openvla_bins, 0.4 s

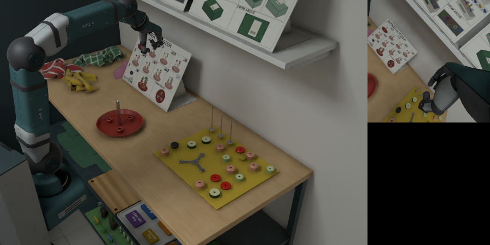R -114 -256 1479, 2 81 59, 68 -44 59, 9, tips 17 29 106, 18 63 108, 6 43 74. Base. Camera 1081, 0 -82 -57

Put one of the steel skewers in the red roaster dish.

172 167 178 129 137 131 21 128 131 128 128 130 128 128 128 128 128 128 128
